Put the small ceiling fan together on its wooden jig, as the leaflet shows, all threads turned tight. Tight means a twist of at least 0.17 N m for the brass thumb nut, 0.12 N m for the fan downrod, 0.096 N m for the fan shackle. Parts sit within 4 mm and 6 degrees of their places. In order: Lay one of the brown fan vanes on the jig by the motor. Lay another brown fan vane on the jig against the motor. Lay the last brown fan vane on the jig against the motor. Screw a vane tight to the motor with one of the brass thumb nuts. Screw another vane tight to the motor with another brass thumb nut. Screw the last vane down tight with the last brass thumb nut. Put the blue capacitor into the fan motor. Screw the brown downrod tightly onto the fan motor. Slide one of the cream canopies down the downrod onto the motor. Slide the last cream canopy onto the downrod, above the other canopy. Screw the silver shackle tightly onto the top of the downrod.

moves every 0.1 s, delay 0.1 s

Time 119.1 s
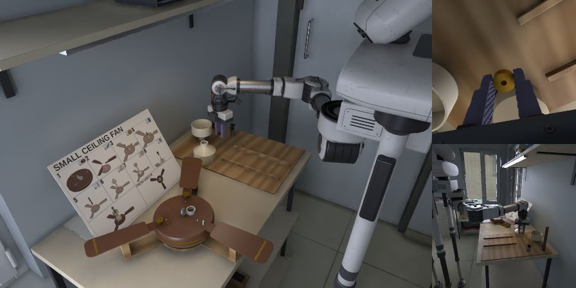C533 R500684540500600501569500427024e589627530

R495489439499465500500e492499500
R495489443499465500500
R494490448499465500500
R495492452500465499500
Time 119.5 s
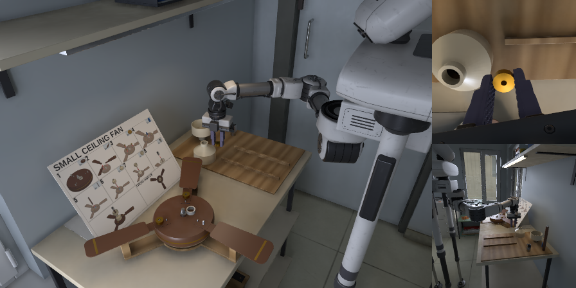C533 R497679516500600500595500470024e587626530

R496492457500465499500
R497492461499465500500
R497493465499465500500
R497494468500465500500
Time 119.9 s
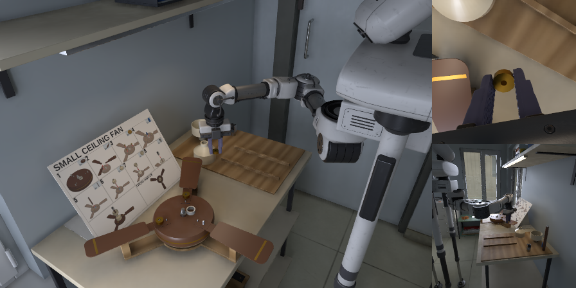C533 R495675498500600500598500521024e580624530

R497495472500465500500
R498496476499465500500e486504498
R499496480499466500500e488504498
R499496481500466500500e488503498
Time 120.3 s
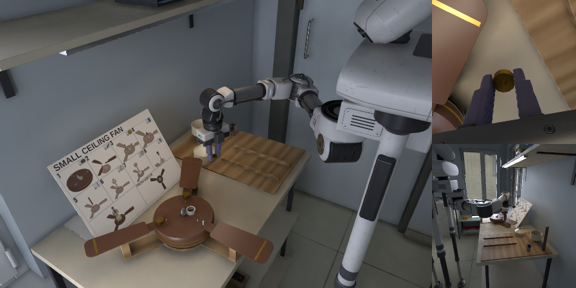C533 R494673487500600500575500566024e574623529

R498496482500465500500
R498496482500465500500
R498497482500465500500
R499497482500465500500
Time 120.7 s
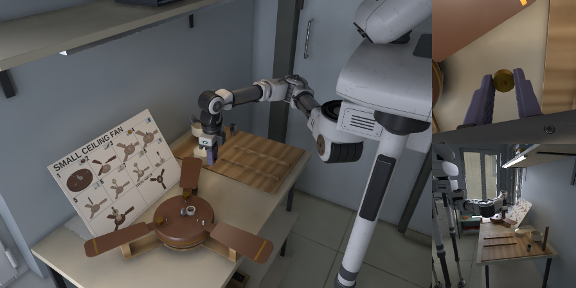C533 R493672480500600500533500594024e568624528

R499497482500466499500
R498496482500466499500
R498496482500465500500
R498496482499465500500
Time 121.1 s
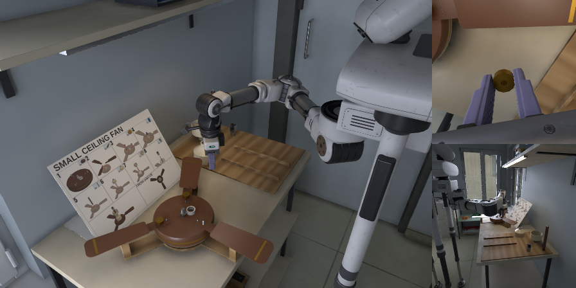C533 R492670472500600500483500599024e563623527

R499496482499465500500e487494495
R498497483500468500500e490485496
R499498489500479500500
hold
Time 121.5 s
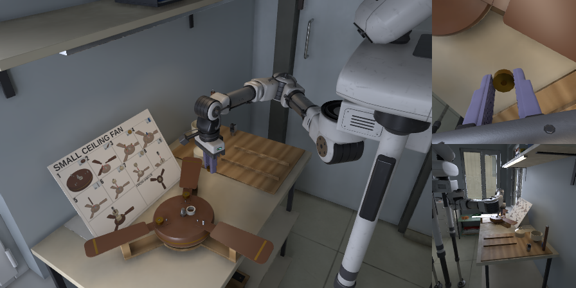C533 R491669465500600500440500580024e557621525

hold
hold
R500499493500486500500
R499497485500472500500
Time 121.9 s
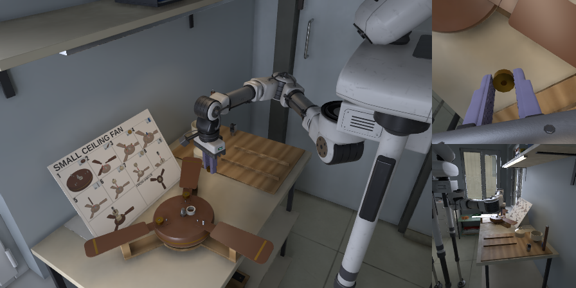C533 R491669464500600500436500577024e557620525

R498496481500465500500
R498496481500465500500
R499497482500465500500
R499497482500465500500
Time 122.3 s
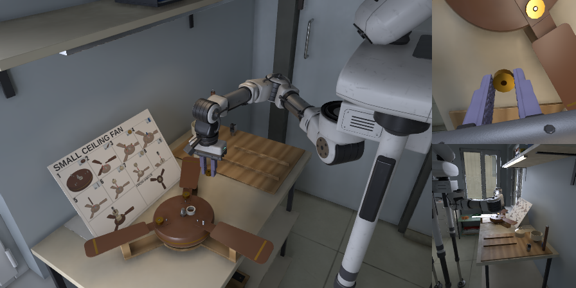C533 R490667457500600500407500537024e551620523

R499496482500466500500
R498496482500466500500
R498496482500465500500e487488492
R498497482500465499500e488486493
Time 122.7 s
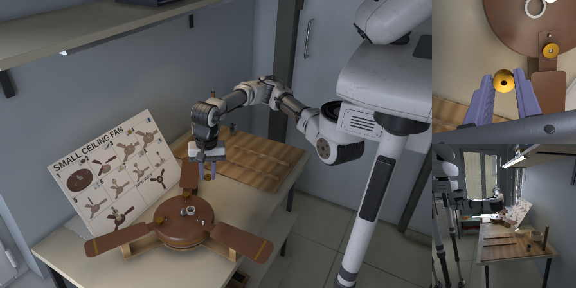C533 R489666449500600500401500487024e544621520

R499496482500465500500e486494491
R499496482499465500500e485501490
R498496482500465500500e484502490
R498496482500465500500
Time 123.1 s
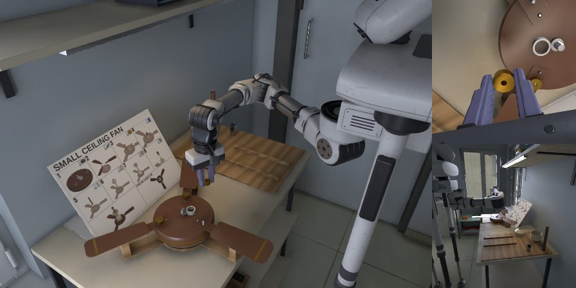C533 R488664442500600500420500440024e538617517

R499497482500465500500
R499497482500466500500
R498496482500466500500e488488489
R498496482500465500500e488484487
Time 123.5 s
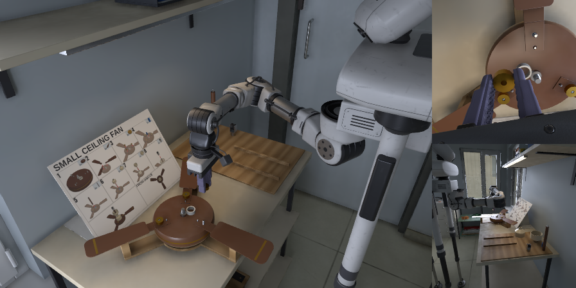C533 R488663434500600500460500409024e531619513

R499496482500465500500
R499497482500465500500
R498497482500465500500
R498498482500465500500
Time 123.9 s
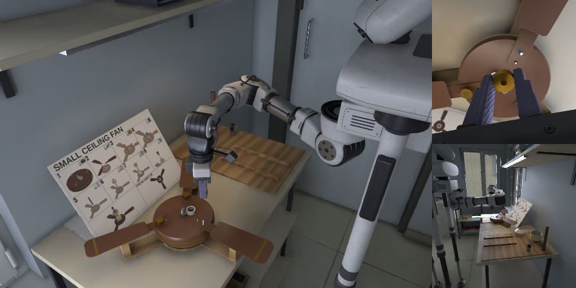C533 R487662427500600500510500400024e526615508

R499503484500465500500
R499510488500466500500
R499519493500467500500
R500524496500470500500
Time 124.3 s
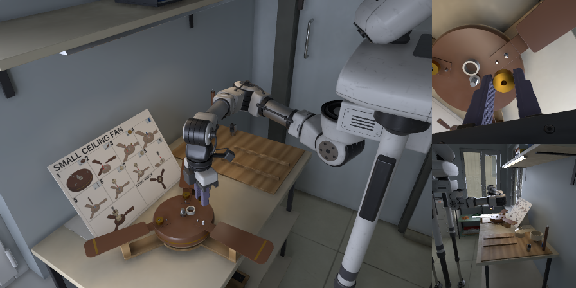C533 R486664421500600500557500418024e520618503

R500523499500476500500
R500517500500484500500
R500509500500492500500
hold
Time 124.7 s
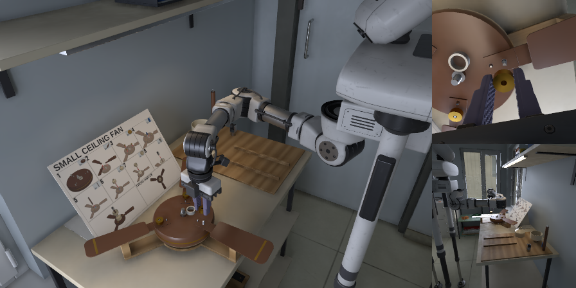C533 R486672420500600500579500439024e520624503

hold
hold
R501509500
R501518500501499500500
R500522501
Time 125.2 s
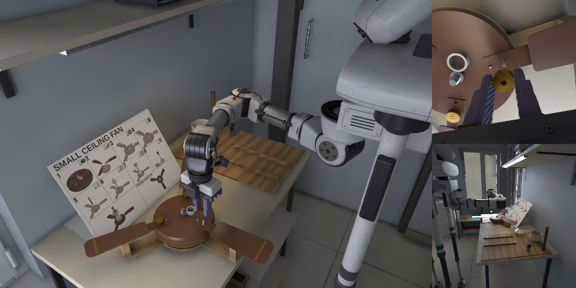C533 R486674420500600500580500439024e520625503

R500520500500500500500
R500516500
R500512500
R500507500
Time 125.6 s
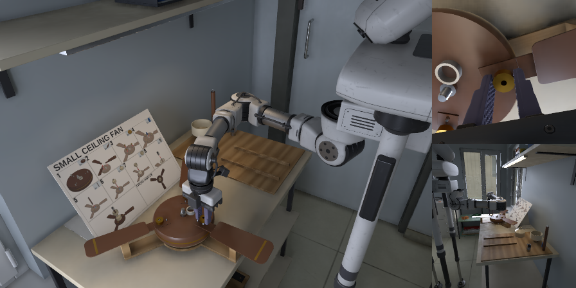C533 R486682420500600500580500440024e520629503

hold
hold
R500502501500524500500
R500502501500548500500
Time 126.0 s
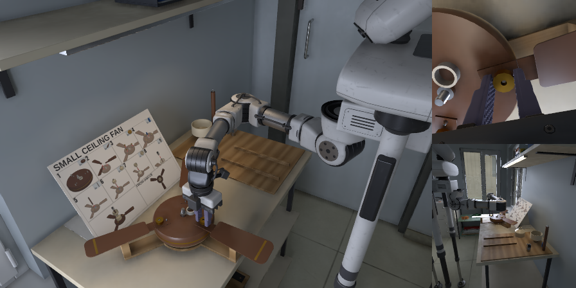C533 R486684420500600500578500438024e520630503

R500502501500560500500
R500502501500561500500e500504499
R500502501500561501500
R500502501500561501500
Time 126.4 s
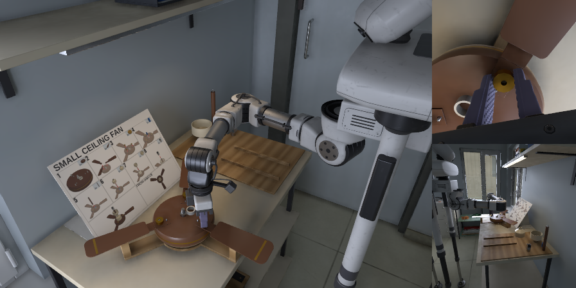C533 R486684420500600500505500400024e520630503

R500502501500561500500
R500502501500561500500
R500502501500561500500e500505499
R500502501500561500500
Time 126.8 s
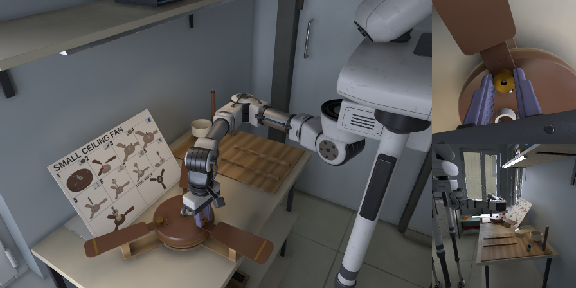C533 R486684420500600500427500432024e520630503

R500502500500561501500
R500502500500561501500
R500502500500561501500
R500502500500561500500
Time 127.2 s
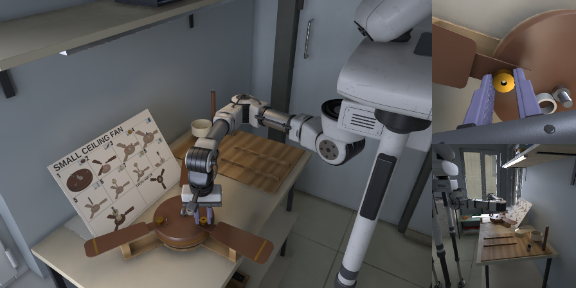C533 R486684420500600500401500512024e520631503

R500502500500561500500e500505500
R500502500500561501500
R500502500500561501500
R500502500500561501500
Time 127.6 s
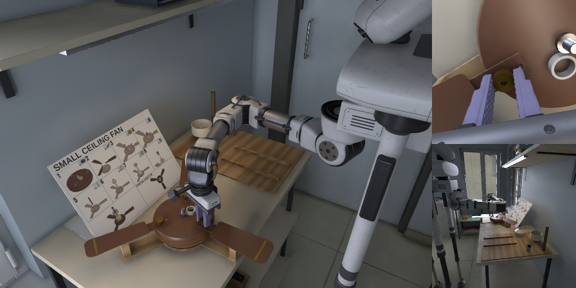C533 R486684420500600500445500584024e520632503

R500502500500562500500e500503500
R500502500500561500500
R500502500501561500500e499505499
R500502500500561500500
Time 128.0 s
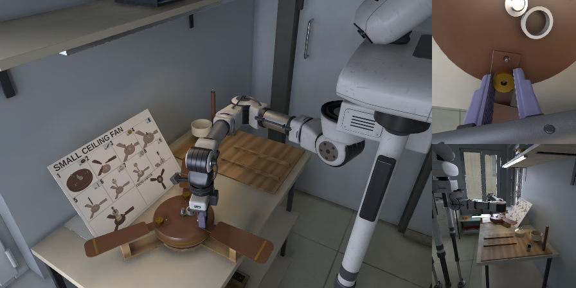C533 R486684420500600500540500592024e520633503

R500502500500561500500
R500502500500561500500e500503500
R500502500500561500500
R500502501500557500510e500504499
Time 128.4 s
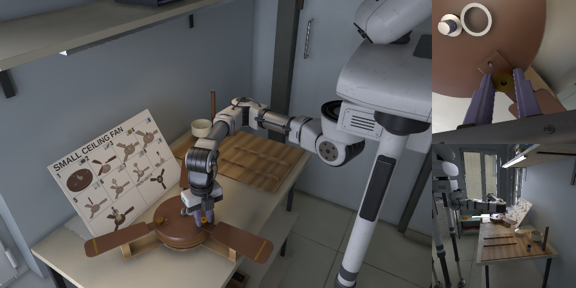C533 R486684420500600500592500539024e520633503

R500502501501537500506
R500502501501515500500
hold
hold
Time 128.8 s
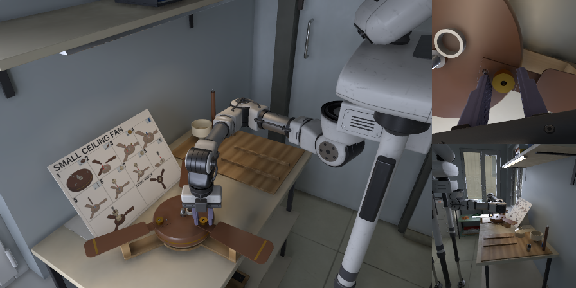C533 R486684420500600500600500496030e520634503

hold
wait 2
R499500501500476500500
R499500501500451500500
R500500501500440499500e500498500
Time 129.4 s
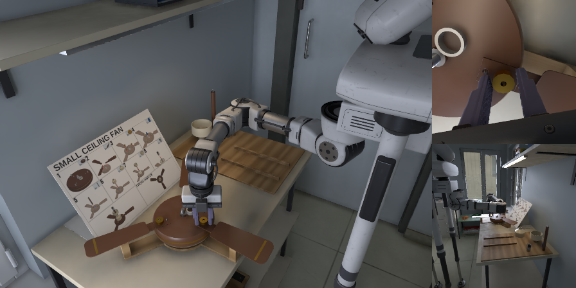C533 R486684420500600500600500508030e520634503

R500499500500439499500
R500499500500439500500
R500499500500439500500
R500500500500439500500e500501499
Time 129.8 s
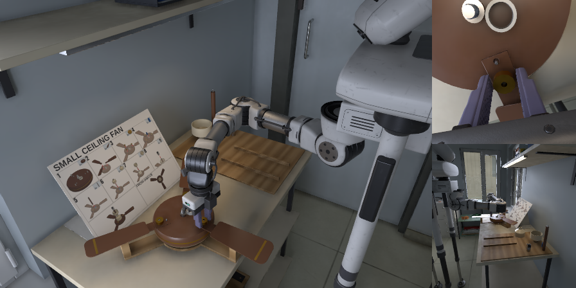C533 R486684420500600500557500582030e520633503

R500500500500439500500
R500500500500439500500
R500500500500439499500
R500499500500439499500e500498501
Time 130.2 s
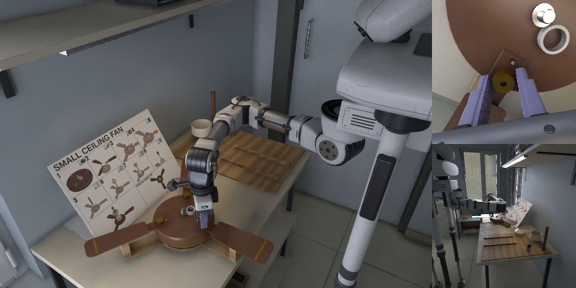C533 R486684420500600500473500596030e520632503

R500499500500439500500
R500499500500439500500
R500499500500439500500
R500501500500439499500e500501500
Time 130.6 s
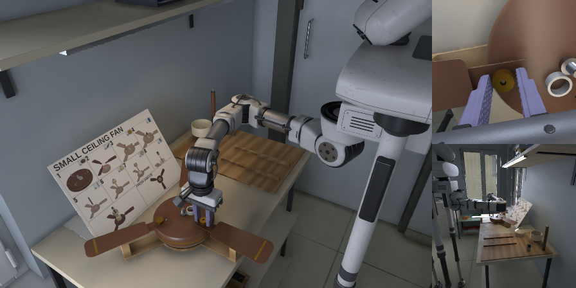C533 R486683420500600500408500540030e520631503

R500501500500439499500
R500500500500439500500
R500500500500439500500
R500500500500439499500e500502500
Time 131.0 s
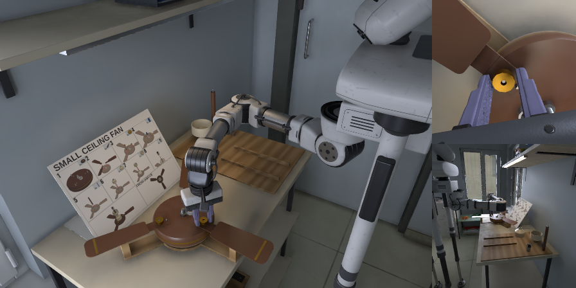C533 R486684420500600500411500454030e520630503

R500500500500439499500
R500500500500439500500
R500500500500439500500
R500500500500439500500e500500500
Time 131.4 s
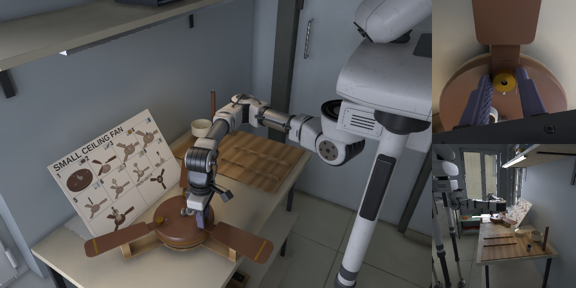C533 R486684420500600500479500402030e520630503

R500500500500439500500
R500500500500439500500
R500499500501443500470
R500500500501463500500
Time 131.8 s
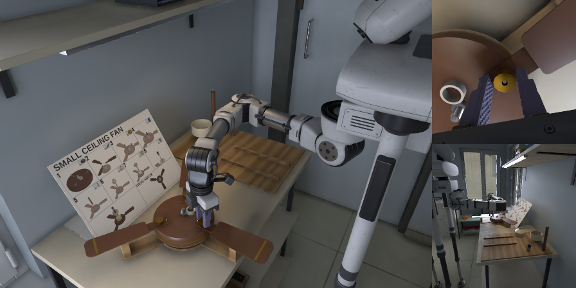C533 R486684420500600500563500422030e520630504

hold
hold
hold
hold
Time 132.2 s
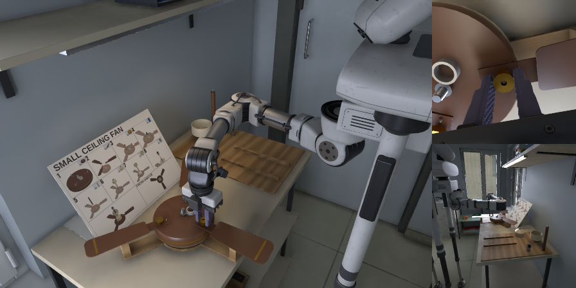C533 R486684420500600500584500446023e520629503

R500500500500500500500
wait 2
R500500501500525500500e500505499
R500500501500549500500
R500500500500560500500
R500500500500561500500
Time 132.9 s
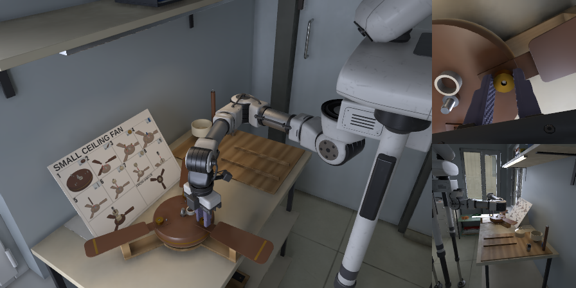C533 R486684420500600500562500421023e520630503

R500500500500561501500
R500500501500561501500
R500500501500561501500e501505501
R500500501500561500500
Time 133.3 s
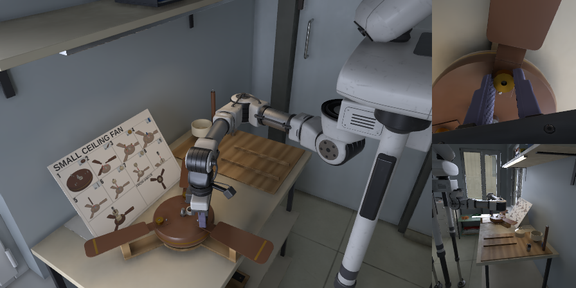C533 R486684420500600500478500402023e520630503

R500500501500561500500
R500500501500561501500
R500500501500562501500
R500500501500562501500
